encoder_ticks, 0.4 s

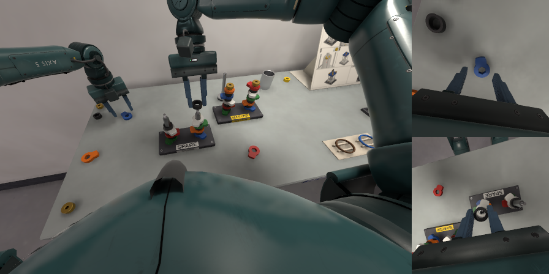R joints 111 19 -104 85 128 -95 63, 415 -52 172, -34 0 -94, 0 100 0, 29. L joints 101 30 -118 66 -72 74 55, 584 237 41, 1 0 -100, 40 -91 0, 54. Torso joints 358. Base. Head -11 53. Camera 102 -15 427, 58 -12 -80, -20 -98 0
3306,2261,870,3010,3504,970,2761,29,3197,2391,707,2799,1230,2887,2672,54,358,0,0,2048,1918,2655

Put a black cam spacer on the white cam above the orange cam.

3282,2262,840,3023,3484,1010,2752,0,3178,2383,703,2795,1224,2868,2678,54,357,0,0,2048,1917,2654
